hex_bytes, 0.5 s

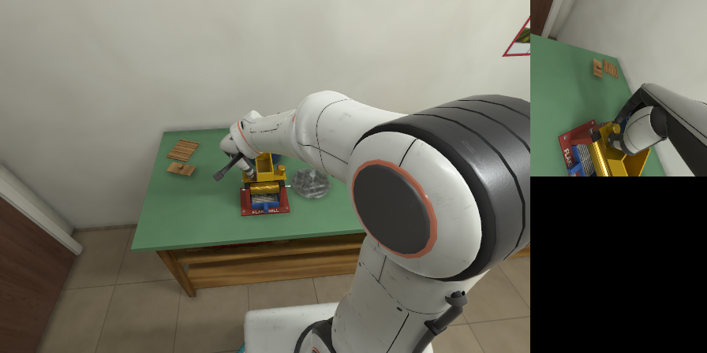R -64 596 566, 23 96 17, -61 0 79, 11, tips 22 43 177, 22 90 178, 9 61 105, -14 57 94, -30 56 85. Base. Head -5 48. Camera 767, 0 74 67, 100 0 0

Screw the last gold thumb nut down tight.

7FF8048017F5815803FFF8369807428546907478027FF7BA8017FF7C780B7FF7D0800800800800800
